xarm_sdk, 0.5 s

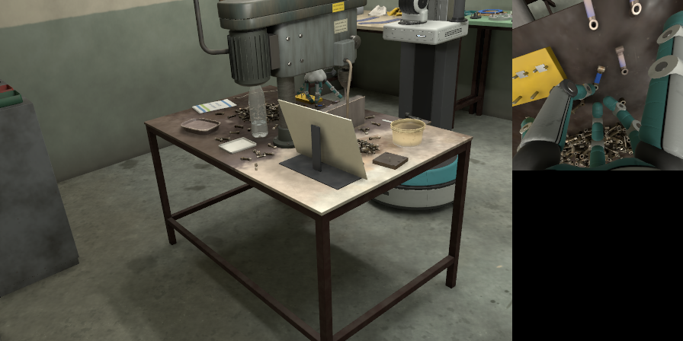R 718 -53 41, 7 3 -100, 94 33 7, 21, tips 0 -20 147, 113 -37 129, 10 14 146, -10 14 146, -113 -37 129. Base. Camera 2238 1587 728, -51 -75 -42, -79 60 -9
arm.set_servo_cartesian([717.8, -52.8, 41.2, 175.9, -0.1, 109.6])
arm.set_gripper_position(112)
arm.move_thumb(0.0, -19.7, 146.8)
arm.move_index(113.1, -36.6, 129.0)
arm.move_middle(10.4, 14.4, 146.4)
arm.move_ring(-10.5, 14.3, 146.4)
arm.move_little(-112.7, -36.7, 129.2)
base.move(0.0, 0.0, 0.0)

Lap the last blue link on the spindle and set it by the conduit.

arm.set_servo_cartesian([713.0, -52.0, 43.0, 179.9, 0.1, 109.6])
arm.move_thumb(0.0, -18.9, 146.6)
arm.move_index(113.1, -36.6, 129.1)
arm.move_middle(10.5, 14.7, 146.6)
arm.move_ring(-10.6, 14.6, 146.6)
arm.move_little(-113.0, -37.1, 129.1)
